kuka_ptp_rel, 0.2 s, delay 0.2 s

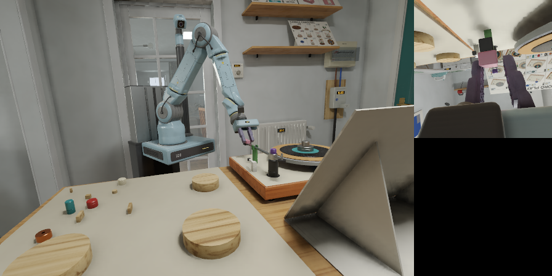R joints -20 31 2 134 -122 41 -33, 509 63 128, 58 -35 -74, 50 87 -2, 25. Torso joints 592. Base. Camera 968 -548 287, -73 65 -19, 67 74 -5

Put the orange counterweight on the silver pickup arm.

PTP_REL {A1 -0.93, A2 -5.43, A3 -1.22, A4 -1.35, A5 10.59, A6 -2.58, A7 -11.08}
